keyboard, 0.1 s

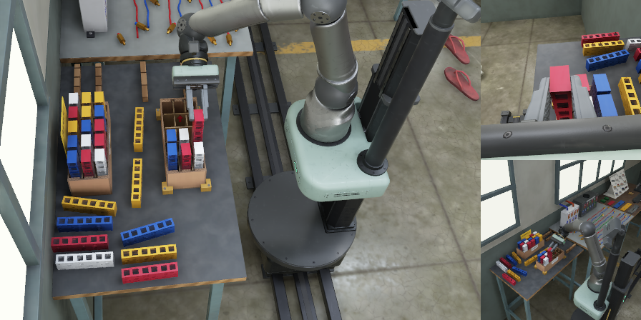R -2 1078 887, 12 43 -90, -99 -2 -14, 22. Base. Camera 2093, 8 81 57, 100 -9 0

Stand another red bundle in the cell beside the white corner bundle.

> d1 f12 x5
